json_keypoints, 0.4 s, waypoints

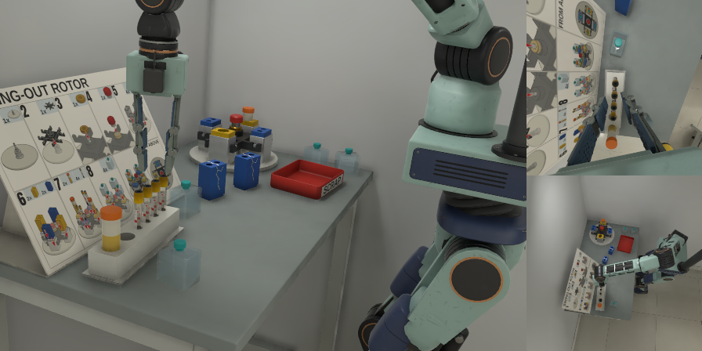R 505 333 153, 0 -1 -100, -92 -40 0, 32. Base. Camera -4 1139 468, 33 -88 -33, -92 -38 9
{"arm": {"points": [505.2, 334.1, 273.4, 529.4, 343.7, 153.3, 481.4, 323.0, 153.4]}, "base": [0.0, 0.0, 0.000]}

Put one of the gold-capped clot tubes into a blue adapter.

{"arm": {"points": [505.6, 333.3, 240.5, 529.0, 343.9, 120.4, 481.0, 323.1, 120.6]}}
